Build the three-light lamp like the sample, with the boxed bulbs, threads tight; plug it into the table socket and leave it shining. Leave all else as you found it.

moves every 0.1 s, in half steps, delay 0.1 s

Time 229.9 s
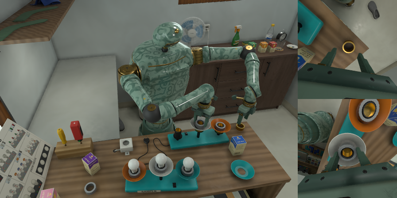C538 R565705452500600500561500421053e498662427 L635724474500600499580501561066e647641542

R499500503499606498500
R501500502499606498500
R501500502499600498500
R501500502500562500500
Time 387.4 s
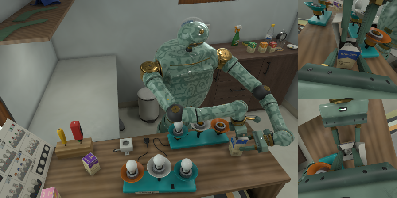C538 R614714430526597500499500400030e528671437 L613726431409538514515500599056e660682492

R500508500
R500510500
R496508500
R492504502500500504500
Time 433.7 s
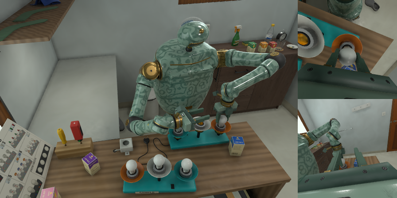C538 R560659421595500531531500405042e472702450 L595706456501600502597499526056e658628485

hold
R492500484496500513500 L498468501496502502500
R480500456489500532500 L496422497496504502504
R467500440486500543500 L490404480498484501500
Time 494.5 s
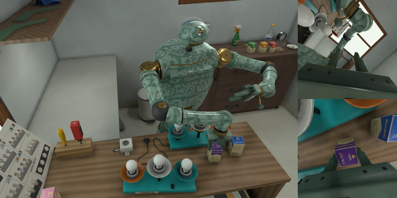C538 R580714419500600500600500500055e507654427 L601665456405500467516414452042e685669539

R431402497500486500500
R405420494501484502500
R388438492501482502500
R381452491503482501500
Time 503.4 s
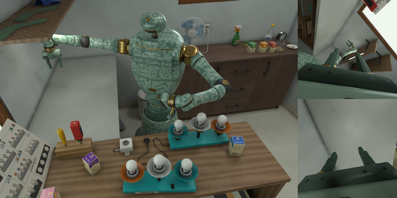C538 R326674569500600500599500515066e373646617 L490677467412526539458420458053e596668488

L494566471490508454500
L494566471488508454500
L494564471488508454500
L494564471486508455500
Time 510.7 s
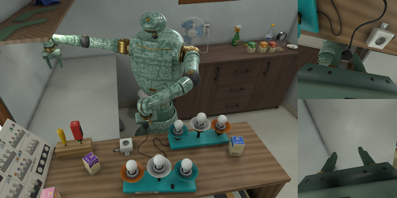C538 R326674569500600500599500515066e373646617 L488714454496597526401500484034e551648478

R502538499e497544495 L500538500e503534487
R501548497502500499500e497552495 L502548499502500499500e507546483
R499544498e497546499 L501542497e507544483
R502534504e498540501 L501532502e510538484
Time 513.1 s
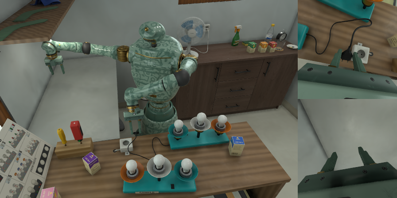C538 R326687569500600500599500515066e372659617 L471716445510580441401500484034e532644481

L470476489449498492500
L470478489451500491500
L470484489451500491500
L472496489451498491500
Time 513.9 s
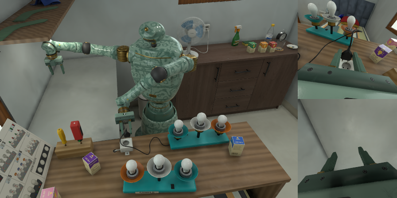C538 R326687569500600500599500515066e372659617 L460714442516526405401500483034e507651496

hold
L503500501500500500500
hold
hold
L490516498498506501500
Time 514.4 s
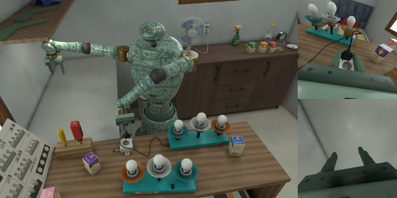C538 R326687569500600500599500515066e372659617 L461715442516525405401500483034e506652496

L479530495498512501500
L485530497
L496524500
hold
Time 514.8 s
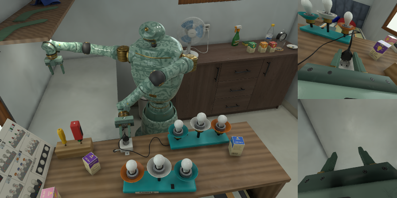C538 R326687569500600500599500515066e372659617 L458721441512524404401499488034e505658496

L500502500
hold
hold
hold
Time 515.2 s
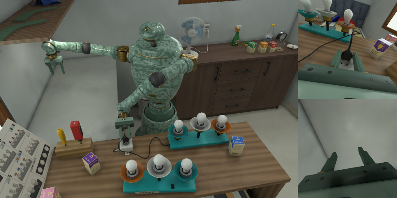C538 R326687569500600500599500515066e372659617 L457722441511525404401499488034e505658496

hold
L501502502
L501506502
L501508502
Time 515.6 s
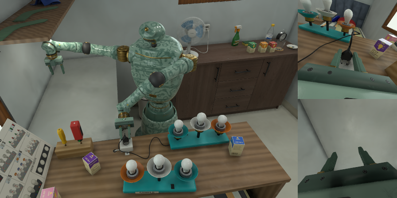C538 R326687569500600500599500515066e372659617 L458722441511525404401499488034e505659496

L501506502
L501506502
L500504500
L500504500
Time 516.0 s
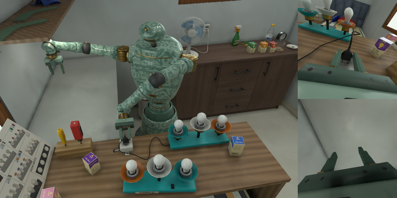C538 R326687569500600500599500515066e372659617 L458724441511525404401499488034e505660496

L501504502
L501504502
hold
L501504502500498500500
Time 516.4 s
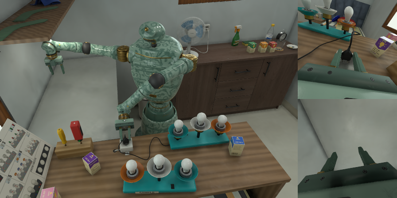C538 R326687569500600500599500515066e372659617 L457725441511524404401499488034e505661496

L501506502
L501508502
L500508500
L500500500500500500500
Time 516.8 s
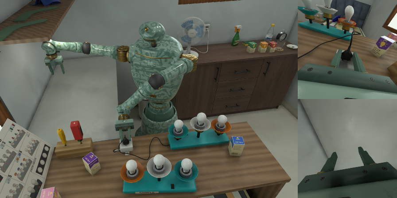C538 R326687569500600500599500515066e372659617 L457726441512524404401499487034e504663497

hold
hold
hold
hold
hold
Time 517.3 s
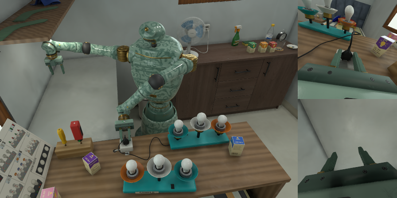C538 R326687569500600500599500515066e372659617 L457726441512524404401499487034e504663497

L503498501500500500510
L503498501501500502507
hold
L500492500
L498484501502502499500
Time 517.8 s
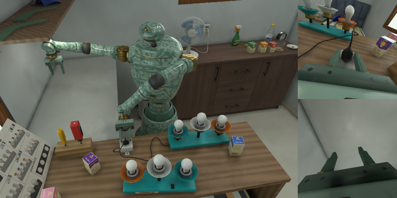C538 R326687569500600500599500515066e372659617 L458726441512525404401498487041e505662497

L500478500
L502476499502500499500
L503482492502500499500
L503492483
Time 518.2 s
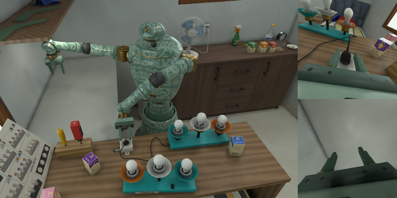C538 R326687569500600500599500515066e372659617 L457721441512526404401499488041e506658496

L503496485
L504498494
hold
L500500500500500500460
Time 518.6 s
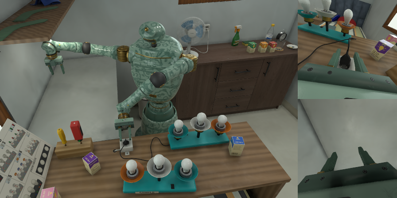C538 R326687569500600500599500515066e372659617 L458721438512526404401500488041e507658495

L500500500
hold
hold
hold
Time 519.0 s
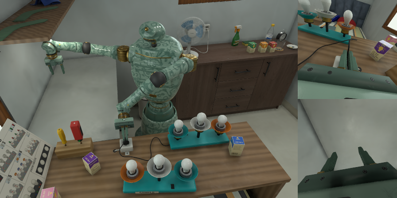C538 R326687569500600500599500515066e372659617 L458720438512525404401500488006e507658495

hold
L501508502
L500514500
L500518500
L499520503
L499524503
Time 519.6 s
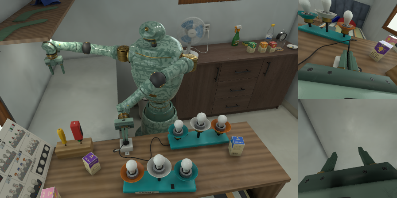C538 R326686569500600500599500515066e372659617 L458721438512524404401499488006e506659495

L500528504
L500532504
L500536504
L501534502
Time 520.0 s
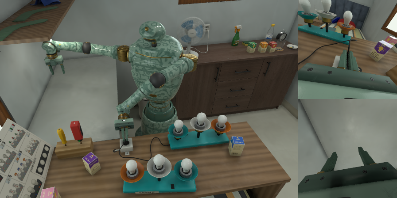C538 R326686569500600500599500515066e372659617 L458722438512522403401499488006e506661496

L500534500
L501536497
hold
hold
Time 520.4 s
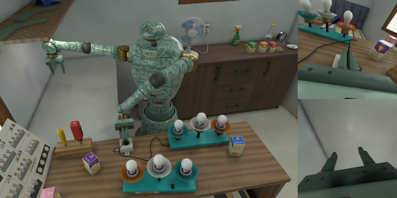C538 R327686570500600500599500515066e372659617 L458722439512521403401499488006e505661496

L501516497
L501500497
L501496497
hold
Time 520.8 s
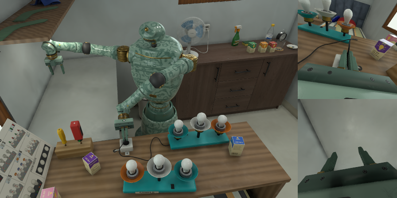C538 R326687569500600500599500515066e372659617 L458722439512526404401500488006e506659495

hold
L501496497
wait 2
L501502497
L502510499
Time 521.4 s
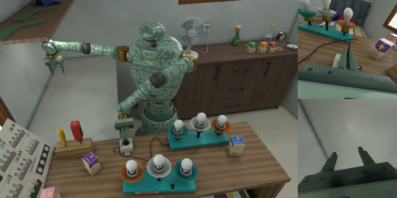C538 R326687569500600500599500515066e372659617 L458722439512527404401500488006e506659495

L502516499
L502522499
L502528499
L504532498
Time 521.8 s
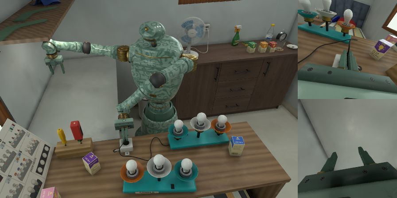C538 R326686570500600500599500515066e372659617 L458722439512523403401499488006e506660496

L504534498
L504536498
L502538499
L502540499
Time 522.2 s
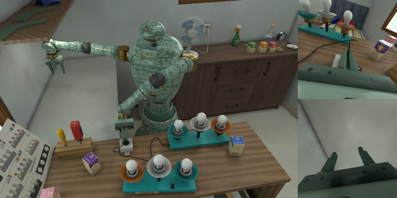C538 R326686570500600500599500515066e372659617 L458722439512521403401499488006e505661496

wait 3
L503540501
hold
L502540504
hold
L503540505
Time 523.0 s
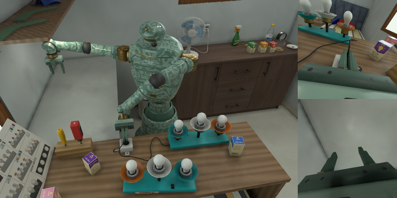C538 R327686570500600500599500515066e372659617 L458722439512520403401499488006e505662496

L501540506
hold
L500528504
hold
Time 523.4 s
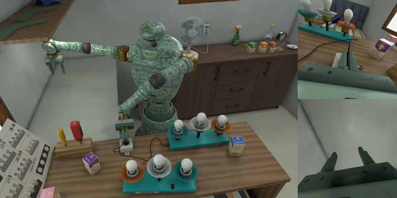C538 R326686569500600500599500515066e372659617 L458724439512522403401499488006e505662496

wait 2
L501516502
L501504502
L501498502
L501492502
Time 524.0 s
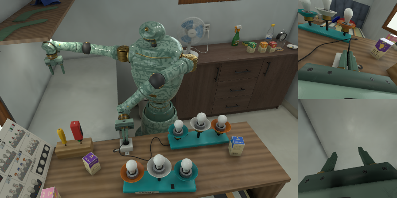C538 R326687569500600500599500515066e372659617 L458724439512525404401500488006e506660496

hold
hold
hold
L501498502500500500500
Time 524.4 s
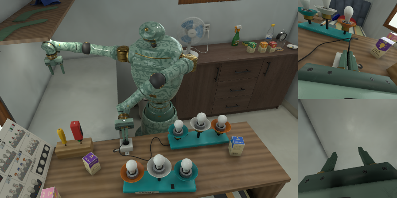C538 R326687569500600500599500515066e372659617 L458724440512527404401500488006e506659495

hold
hold
hold
L502498504498500501518
hold
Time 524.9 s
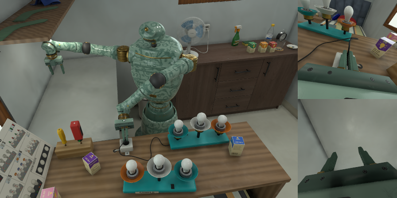C538 R326687569500600500599500515066e372659617 L458724440512527404401500488006e506659495

L501498502500500500500
L501502502
R517502489500500500483 L501498515
R554508466 L497484551497500499500
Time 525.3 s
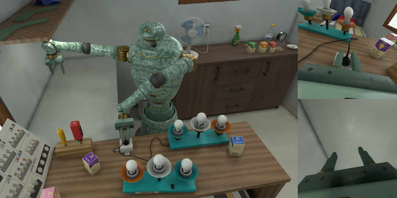C538 R327687569500600500599500515066e373659618 L458723440512527404401500488024e506658495

R587512447500500500475 L492464576
R599510438 L492442576e490446521
R601508435499500498483 L495422556e502438513
R602506432 L499406525e516428505
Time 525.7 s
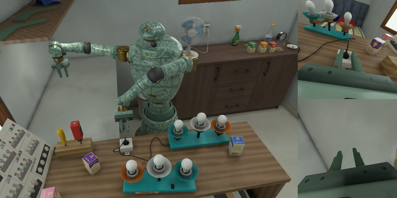C538 R345689557499600500599501515019e373660618 L456713455511526404401500489024e504647500

R601506435499500498484 L503394501
R600506436 L503390487
R601508435 L503390480501500502500
R600512436 L503392479
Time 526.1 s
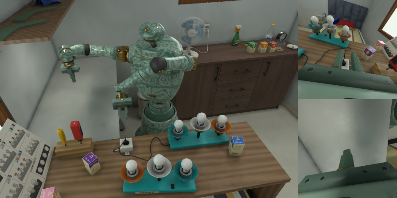C538 R367691543499600500599501515000e370660609 L456691454511526404401500488024e510631500

R598520437 L504400482
R593534439e493508429 L502420490
R577548449e497510441 L500446496
R545552470e499514471 L502476499
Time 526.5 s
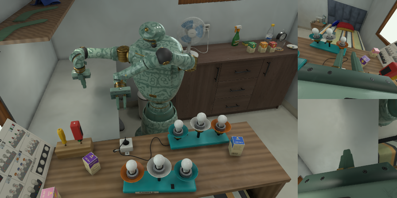C538 R387697530499600501599500515000e369662595 L456671451511526404401499488024e516622502

R520544490e501518493
R506524499
hold
L500500500
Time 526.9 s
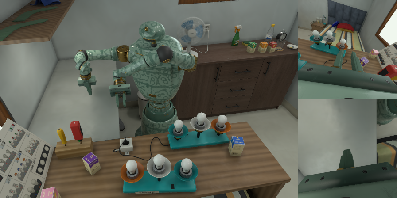C538 R391704528500600500599500515000e369664595 L456670451511526404401499488024e516621502

hold
R500498500
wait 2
R502498499
hold
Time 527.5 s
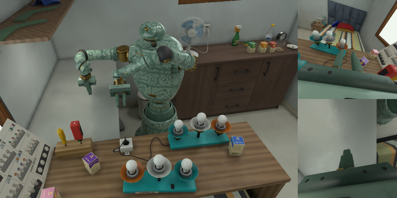C538 R391704527500600500599500515000e369664594 L456670450511526404401499488024e516622502

hold
hold
B500500506
B501499519
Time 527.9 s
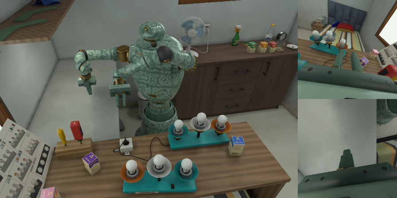C538 R392704527500600500599500516000e369664593 L457670450512526404401499487024e516622502

B503499536
B504499550
R502498499501500502500 B504498559
L503498501 B504498565
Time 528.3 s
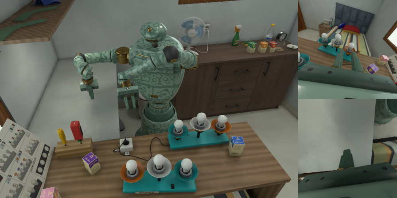C538 R402704509500600500596500529000e370664572 L477670442525526407404499474024e528622502

B504498568
B504498567
B504498561
B504498551
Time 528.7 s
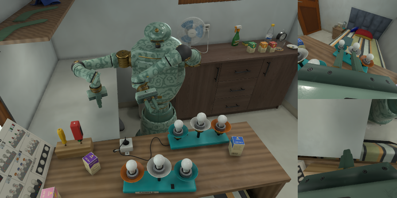C538 R420704487499600500588500548000e376664542 L507670437543526414411499455024e546621506

B503499537
B501500522
B500500510
B502498512
